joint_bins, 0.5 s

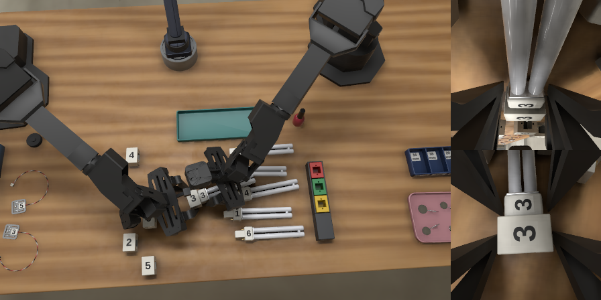R joints 43 43 70 31 55 104, 425 -17 12, -10 49 -87, 98 21 1, 51. L joints 47 33 89 31 29 -54, 416 20 20, 18 -54 -82, 97 23 6, 43. Camera 621 38 882, -34 5 -94, 14 99 0

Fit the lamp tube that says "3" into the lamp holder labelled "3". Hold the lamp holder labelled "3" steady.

124 106 124 122 151 136 199 125 104 125 111 152 147 167
